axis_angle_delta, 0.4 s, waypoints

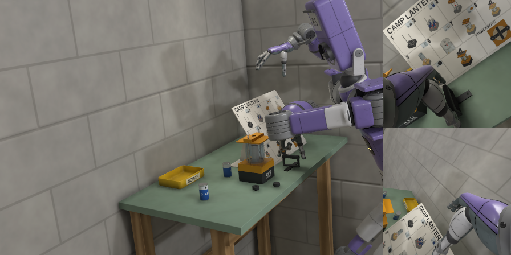R 321 -382 391, 34 0 -94, 94 0 34, 96, tips 15 -12 123, 21 106 124, 4 106 125, -13 107 122. L 286 -212 54, 0 0 -100, -82 58 0, 65, tips 15 8 124, 15 -101 125, 6 -44 71, -10 -41 62. Base. Camera 593 1596 643, 5 -97 -23, -99 -3 -11

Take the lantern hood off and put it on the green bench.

right position: 0.0 0.0 0.0; thumb: 0.0 0.0 0.0; index: 0.0 0.0 0.0; ring: 0.0 0.0 0.0
left position: 0.0 0.0 1.4; gripper: 6.5; thumb: 0.0 -0.1 0.0; index: 0.0 0.0 0.0; middle: 0.0 0.1 0.3; ring: 0.0 0.1 0.3
base: 0.0 0.0 0.0
